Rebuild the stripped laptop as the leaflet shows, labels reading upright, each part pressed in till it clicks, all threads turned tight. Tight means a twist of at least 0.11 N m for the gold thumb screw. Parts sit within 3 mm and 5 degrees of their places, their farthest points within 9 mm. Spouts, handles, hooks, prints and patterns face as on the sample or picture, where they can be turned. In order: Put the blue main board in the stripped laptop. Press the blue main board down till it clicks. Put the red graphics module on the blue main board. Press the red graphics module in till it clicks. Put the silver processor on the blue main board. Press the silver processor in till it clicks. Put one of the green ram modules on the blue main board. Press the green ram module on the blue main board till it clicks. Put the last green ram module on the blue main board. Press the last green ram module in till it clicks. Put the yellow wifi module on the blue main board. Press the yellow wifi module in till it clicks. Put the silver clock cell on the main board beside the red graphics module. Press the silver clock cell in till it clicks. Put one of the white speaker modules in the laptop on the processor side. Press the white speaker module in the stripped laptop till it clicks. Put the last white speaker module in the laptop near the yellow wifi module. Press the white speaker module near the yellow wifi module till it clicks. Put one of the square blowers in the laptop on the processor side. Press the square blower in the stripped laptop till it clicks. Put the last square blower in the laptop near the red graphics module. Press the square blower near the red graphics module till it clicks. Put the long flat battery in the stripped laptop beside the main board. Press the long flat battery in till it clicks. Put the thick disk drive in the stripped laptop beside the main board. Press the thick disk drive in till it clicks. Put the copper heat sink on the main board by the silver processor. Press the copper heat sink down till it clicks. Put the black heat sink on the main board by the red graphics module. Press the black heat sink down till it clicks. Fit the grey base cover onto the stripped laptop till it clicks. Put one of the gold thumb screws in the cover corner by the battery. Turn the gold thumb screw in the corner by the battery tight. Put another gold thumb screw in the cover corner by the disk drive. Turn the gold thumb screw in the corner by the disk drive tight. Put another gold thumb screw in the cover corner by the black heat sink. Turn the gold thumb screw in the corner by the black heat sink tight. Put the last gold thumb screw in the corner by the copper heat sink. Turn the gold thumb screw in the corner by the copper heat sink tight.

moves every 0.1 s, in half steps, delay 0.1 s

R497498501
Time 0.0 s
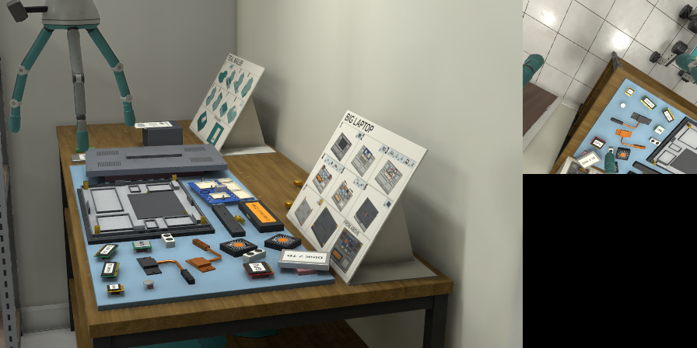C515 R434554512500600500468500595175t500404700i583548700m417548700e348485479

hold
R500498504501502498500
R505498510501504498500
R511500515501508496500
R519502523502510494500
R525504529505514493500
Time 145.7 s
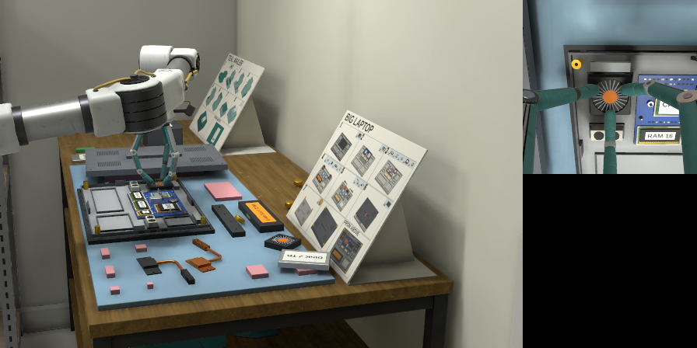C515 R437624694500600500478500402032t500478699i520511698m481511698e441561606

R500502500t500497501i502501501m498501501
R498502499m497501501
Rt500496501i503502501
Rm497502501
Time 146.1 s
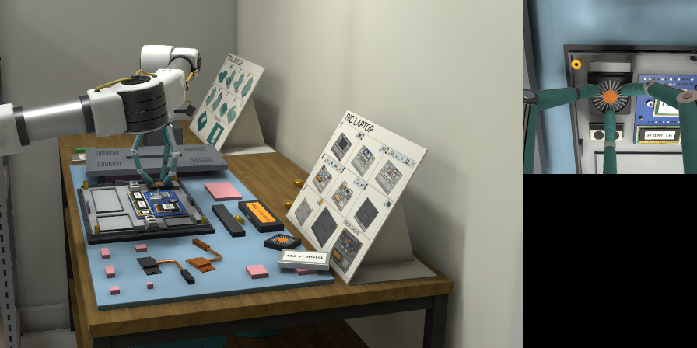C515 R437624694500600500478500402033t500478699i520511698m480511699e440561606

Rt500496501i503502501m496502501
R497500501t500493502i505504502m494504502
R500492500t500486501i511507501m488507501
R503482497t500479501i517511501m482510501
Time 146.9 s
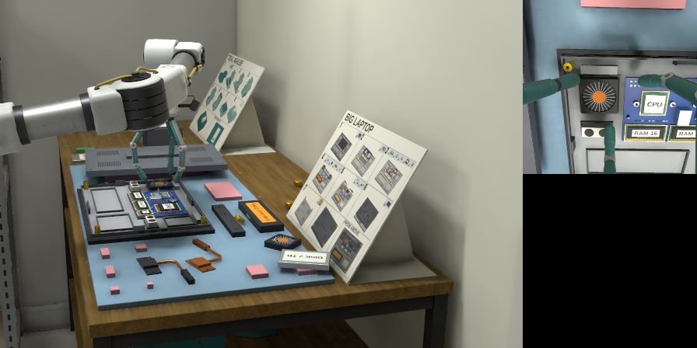C515 R441620689500600499480499402081t500452699i540524699m460523699e441559603

R576494412500480500500
R578498406500478500500
R579500404500478500500
R580500405498478499500
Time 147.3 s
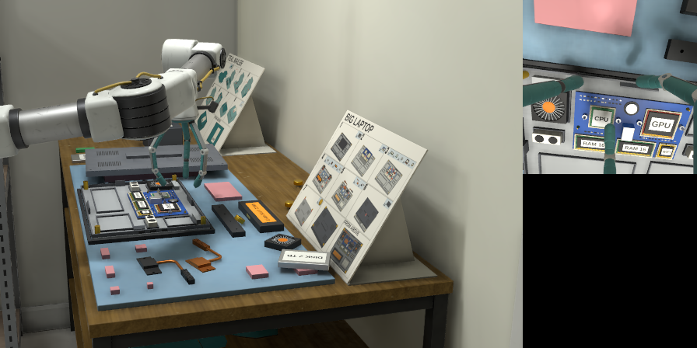C515 R455619673500600500492500400076t500456699i538522700m461522699e443560588

R581498403498478499500
R580498405498478499500
R580498405500478500500e495502431
R580498405500478500500
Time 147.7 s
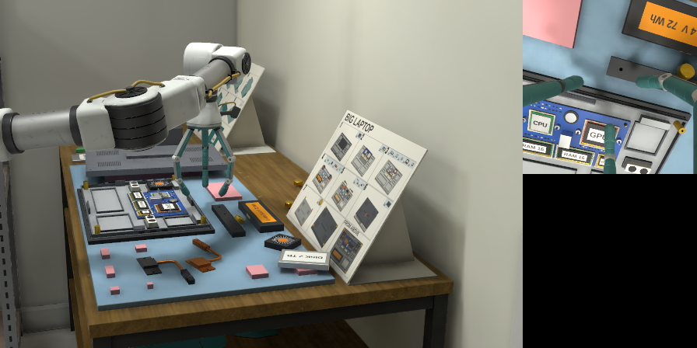C515 R470619655500600500507500400076t500456699i538522700m462522699e444561573

R580498405501478498500
R580498405499478497500
R580498405498478499500
R580498405498478499500
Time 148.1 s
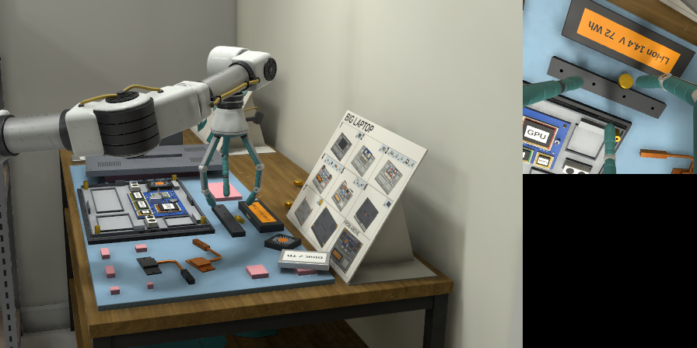C515 R485619637500600500520500402076t500456699i538522700m462522699e442561562

R580498405500478500500
R580498405501478498500
R576498410499480497500
R568498419499480497500
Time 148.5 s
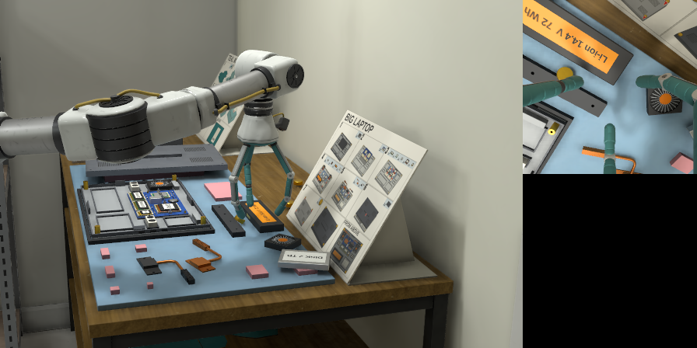C515 R500619620500600500534500406076t500456699i538522700m462522699e441562555

R557498432498484499500
R545498445498488499500
R531500460
R518500475
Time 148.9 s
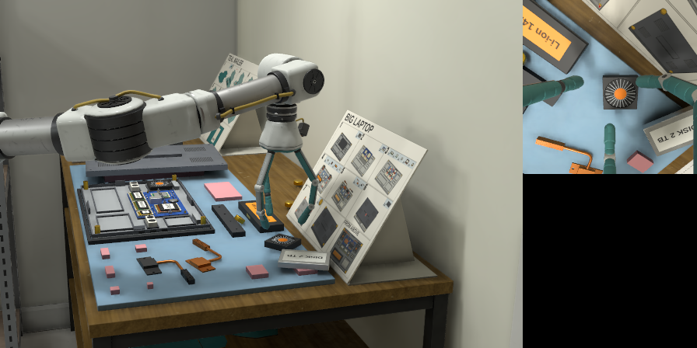C515 R511619606500600500543500410076t500456699i538522700m462522699e440562554

R509500488
hold
R497498501
hold
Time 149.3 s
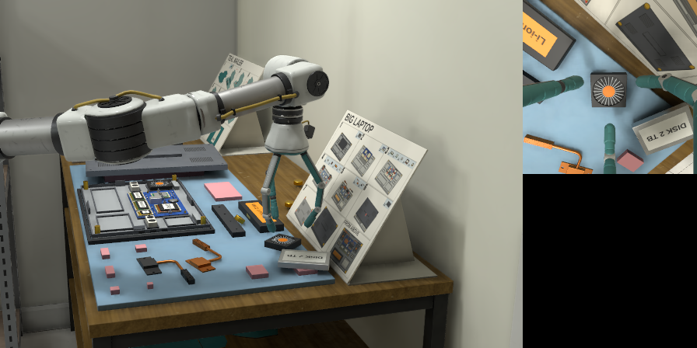C515 R513620605500600499543499410076t500456699i538522700m462522699e440562554

hold
R497506501
R497516503
R495526502
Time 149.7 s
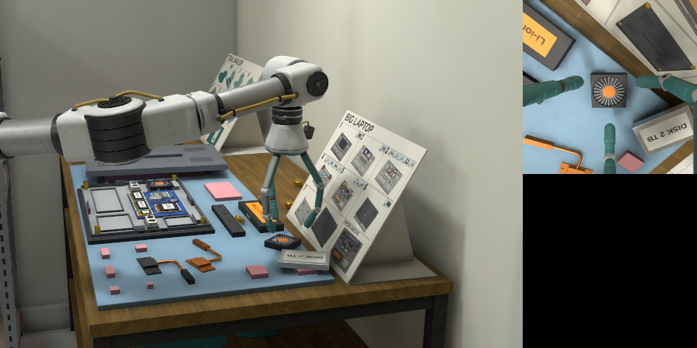C515 R513620605500600499543499410076t500456699i538522700m462522699e440562554

R495532502503500499500
R496530500
R497528501t500503500i497498500m502499500
R497520501500500500500t500505500i496497500m504498500
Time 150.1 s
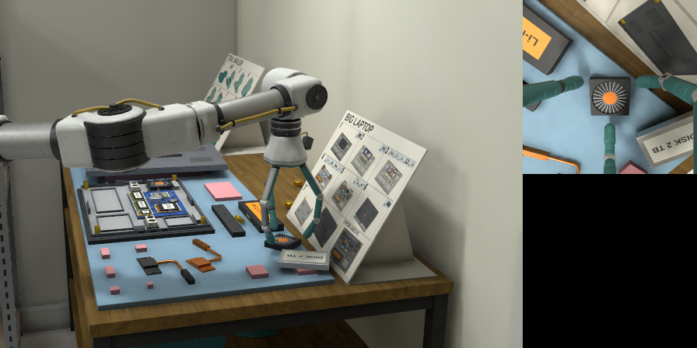C515 R512626605500600500543500410076t500456699i538522700m462522699e440565552

R497512501t500505500i495497500m504498500
R497504501t500505500i495497500m504498500
Rt500505500i495497500m504498500
Rt500500501i495497500m504498500
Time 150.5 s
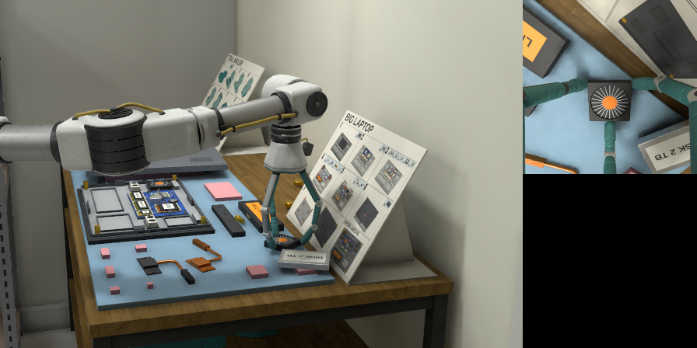C515 R513629605500600500543500410064t500462699i533519700m466520699e440566552

Rt500499500i500500499m500499500
Rt500505499i494497498m505497499
Rt500509498i490494498m509495498
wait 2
R496490500
R496484500i492493498
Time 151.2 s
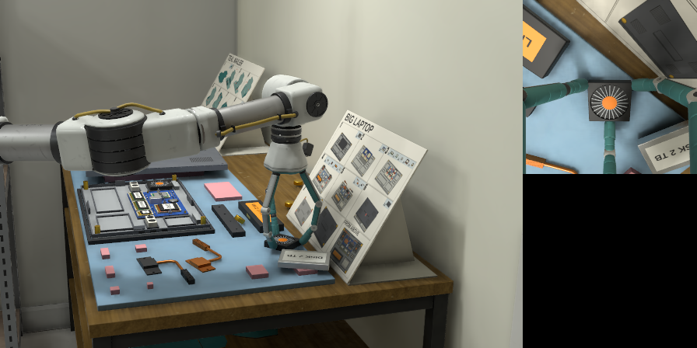C515 R513629605500600500543500410061t500463699i531519699m468518699e440566552

R495470502
R492458503
R481450510500502500500
R463448518500506500500
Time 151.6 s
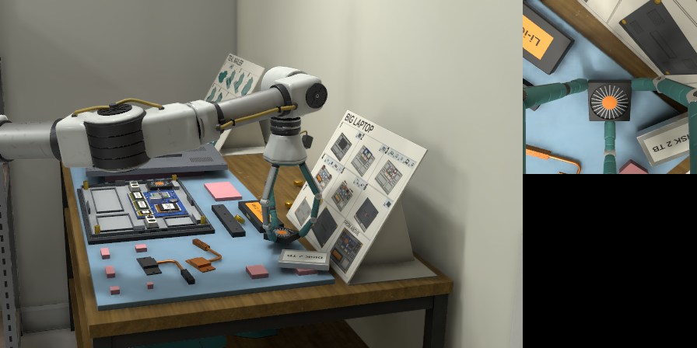C515 R512624605500600500543500410061t500463699i531518700m468518699e440565552

R440460528500514500500
R421472538500522500500
R403486544500530500500e490498470
R395492549499536502500e491498475
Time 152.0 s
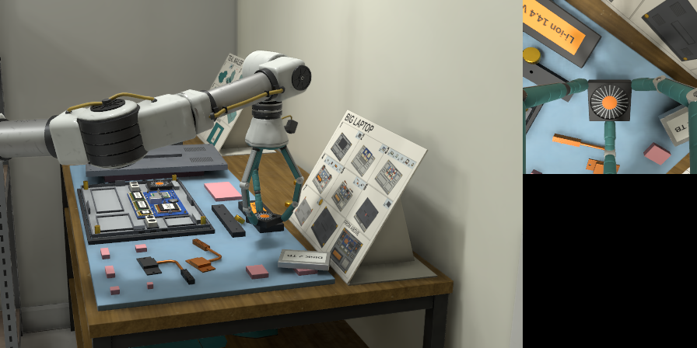C515 R501618610501600500534500406061t500463699i531518700m468518699e439562549

R390496551499540502500
R387496552499542502500
R387498552500544500500
R390498551502544501500
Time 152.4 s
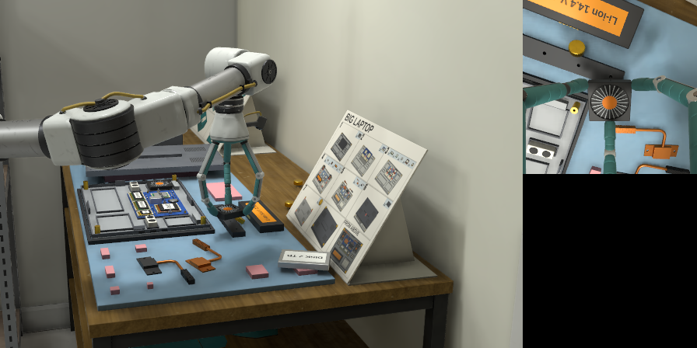C515 R482617619501600500509500400061t500463699i531518700m468518699e437561544

R397498548501542503500
R409498541501538503500
R424502535499528502500
R440506528499520502500
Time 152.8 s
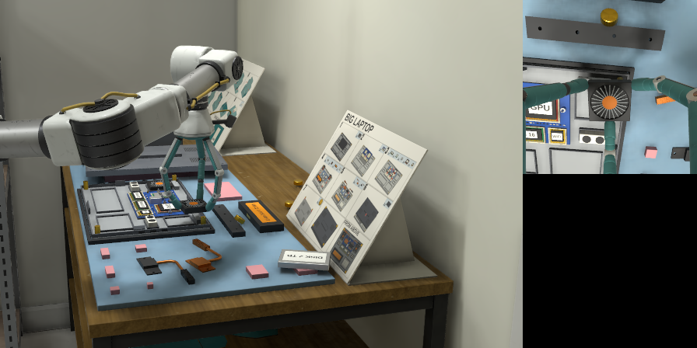C515 R464617628501600500484500401061t500463699i531518700m468518699e437562544

R460510519
R477512510
R490508505
Ri492492498
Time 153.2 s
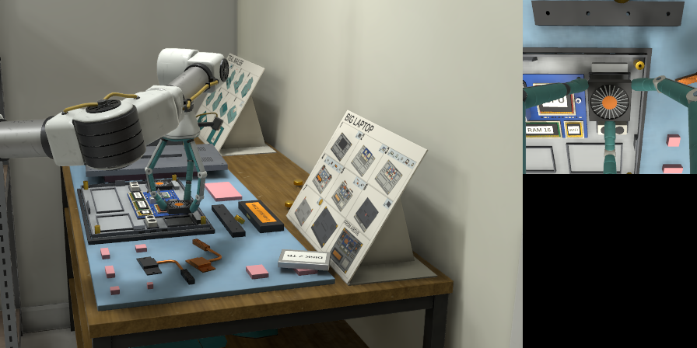C515 R458620631500600500478500402061t500463699i531518700m468518699e438562546

hold
hold
R497506501501500498500
R497514501
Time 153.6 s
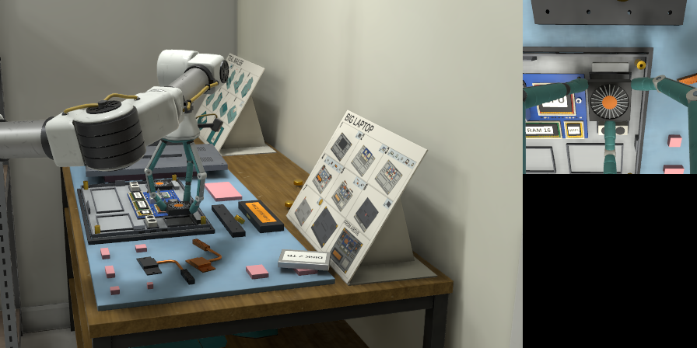C515 R458620631500600500478500402061t500463699i532518700m469518699e438563546

R498520499501502498500
R500520500
R498518499e498502495
R497514501e498502495
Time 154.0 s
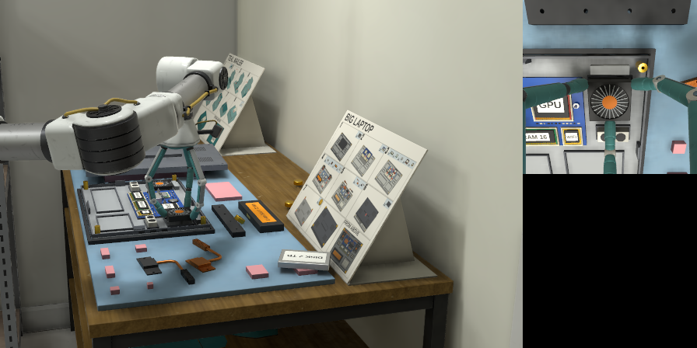C515 R458624631501600500477500403061t500463699i532518700m469518699e438564545

R497508501
R497504501t500505499i494495498m505497499
R497502501t500502500i498498500m502499500
Rt500499500i501500500m499500500
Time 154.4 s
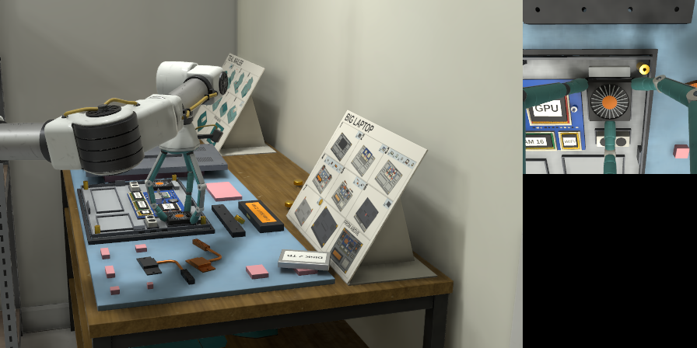C515 R458626631501600500477500403061t500463699i532518699m468519699e437564545

Rt500499500i501501500m499501500
Rt500498500i501501500m498501500
Rt500498500i502501500m498501500
Rt500497500i503501500m497501500
Rt500497500m498501500
Rt500497500i502501500
hold
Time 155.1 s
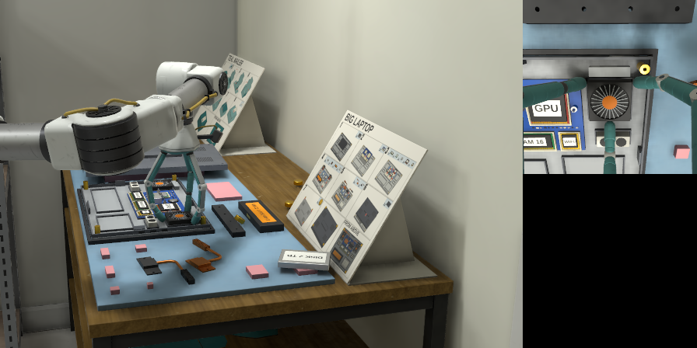C515 R458626631501600500477500403069t500459699i536520699m465520699e437564545

R497494501
R497482501
R497468501t500502500i497499500m502499500
R496470500t500508500i492496500m507496500
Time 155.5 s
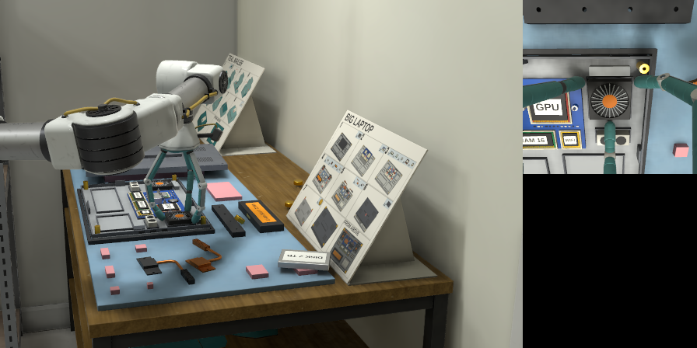C515 R458625631501600500477500403071t500458699i536520699m465520699e437564545

R496482500t500511500i489495500m510494500
R494492500t500511500i489494500m510494500
R494496500t500511500i490494500m510494500
Rt500503500i495497499m504498500
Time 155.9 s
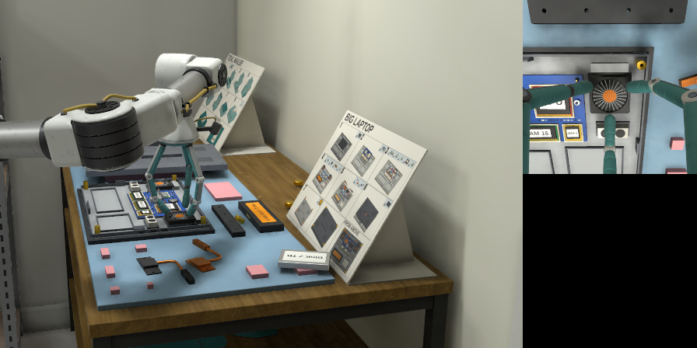C515 R457622631501600500477500403045t500470699i524514700m476514699e437562545

R496498500t500512497i485491495m515492496
Rt500503500i499499500m502499500
R497500501t500506499i493496499m507496498
R497502501t500497502i506504503m494503503
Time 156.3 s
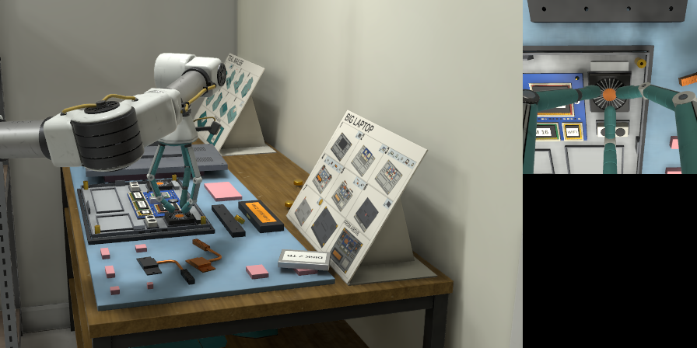C515 R457622631501600500477500403025t500479698i515509698m485509698e437562545

R497504501
R497504501
R497506501
R497514501
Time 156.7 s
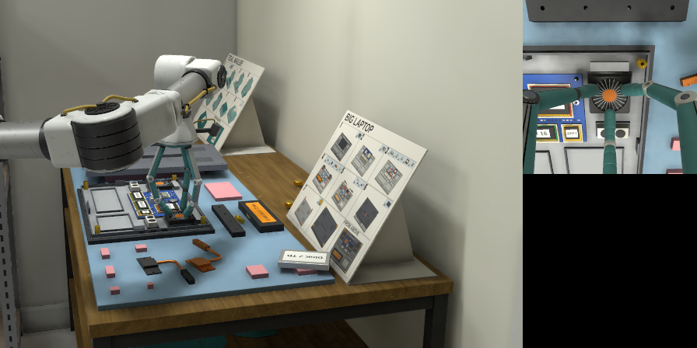C515 R457623631501600500477500403032t500478699i519511700m481511700e437563545

R497520501
R497528501
R499536502499500502500
R499538502
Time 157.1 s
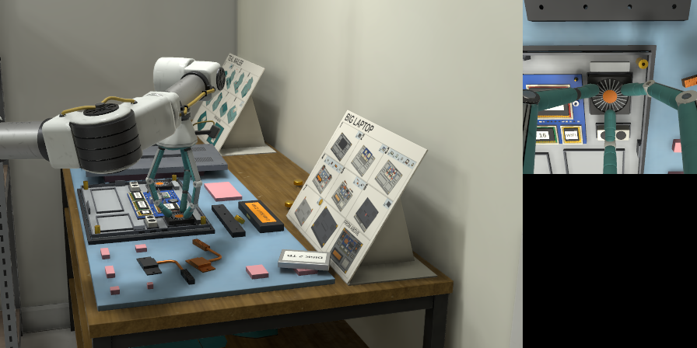C515 R457624631501600501477501403032t500478699i520512699m481512699e437564545

R499534502t500497501i502501501m497501501
R500520500t500496501m496501502
R498506499t500495501i503500502
R498502499t500494501m495501502
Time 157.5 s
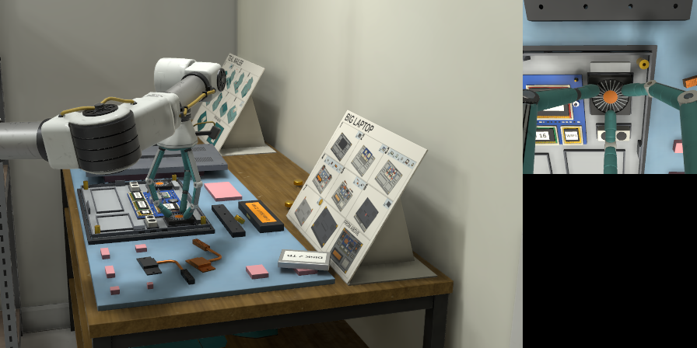C515 R457624631500600501477501403033t500478699i520512698m481512698e437564545

Ri503501502m495501502
Rt500495501i504502502m495502502
Ri505502502m495502502
Rt500498501m495502502
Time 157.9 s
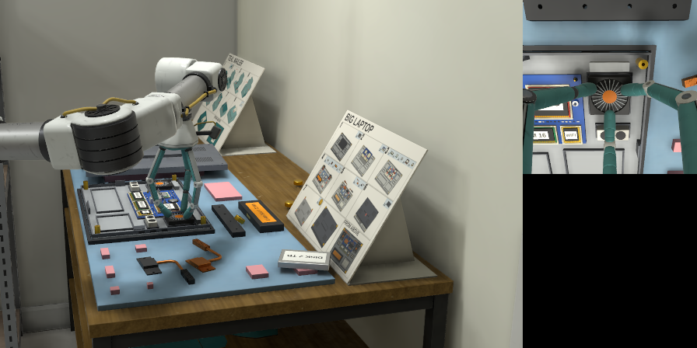C515 R457624631500600500477500403035t500474699i519511699m480512699e437564545

R497502501t500495501i509504502m491504502
R499494502t500489501i515508502m485508502
R503484503500502500500t500482500i521512501m479511501
R520476510500510500500t500483499i524514499m481511499
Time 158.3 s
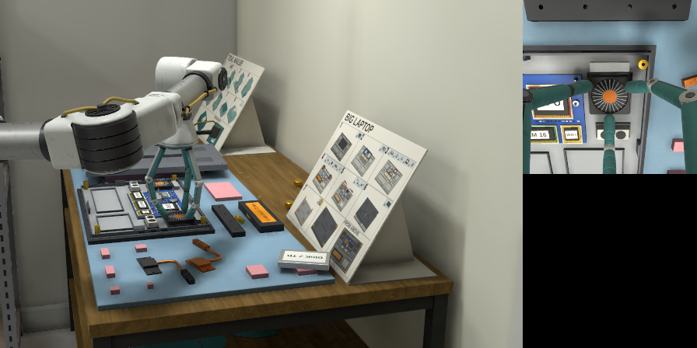C515 R457623631500600500477500403056t500465700i529516701m469517701e438564545

R539470515501524498500t500487499m489507498
R567476526500546500500i505503499m496503499
R588486533500566500500i498499500
R603494538500582500500m501500500
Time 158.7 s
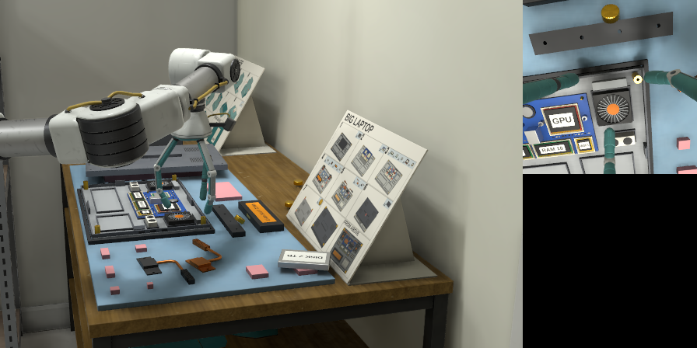C515 R468619634499600500454500411092t500449699i546526699m455525699e440562552

R607496540499590497500i498499500e517490571
R601498538499592497500e514486574
R592498534499586497500e512492573
R577498528501570498500
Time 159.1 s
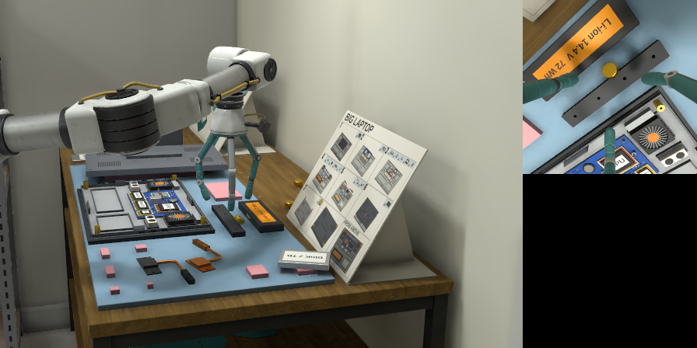C515 R485619640499600500417499444090t500449699i545526700m456526699e442560562

R560498522501550498500
R543500517499528497500
R528500511
R512500507
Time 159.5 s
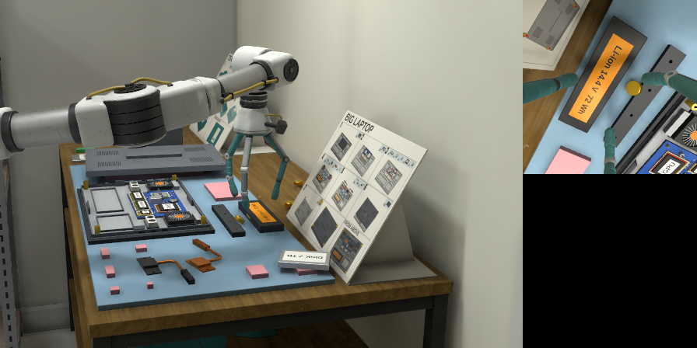C515 R496619644499600500404499471090t500449699i545526700m456526699e443559572

R503500503501500498500
hold
hold
R497506501
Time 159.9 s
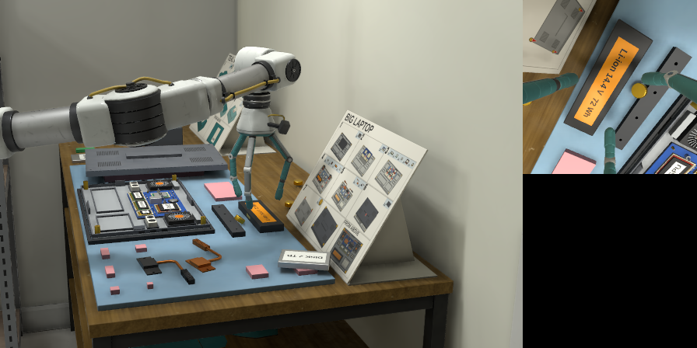C515 R498619644500600500404500471090t500449699i545526700m456526699e443559574

R498516499
R498528499
R498532499501498498500
R497532501
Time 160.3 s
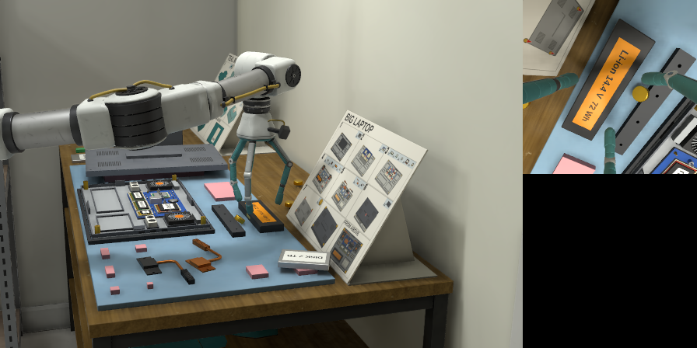C515 R498623644500600500404500471090t500449699i545526700m456526699e444561574

R496528500t500503500i497499500m502499500
R497520501t500505500i496498500m504497500
R497514501t500505500i496498500m504497500
Rt500505500i496497500m504498500
